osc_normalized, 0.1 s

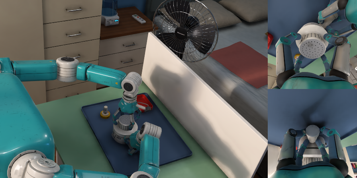R 531 -77 831, 5 51 -86, -65 67 36, 32, tips 0 -23 123, 25 0 123, 0 22 122, -22 0 122. L 540 5 905, 0 0 -100, -17 -98 0, 80, tips 0 47 123, 47 0 123, 0 -47 123, -47 0 123. Base. Camera -166 -928 2002, 48 62 -62, 84 -53 12

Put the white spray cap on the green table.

[0.000, 0.000, 0.000, 0.000, 0.000, 0.000, 0.73, 0.000, 0.000, 0.000, 0.000, 0.000, 0.000, 0.000, 0.000, 0.000, 0.000, 0.000, 0.000, -0.004, 0.000, -0.001, 0.000, 0.000, 0.000, -0.25, 0.000, -0.017, 0.000, -0.014, 0.000, 0.000, 0.000, 0.019, 0.000, 0.017, 0.000, 0.000, 0.000, 0.000, 0.000]
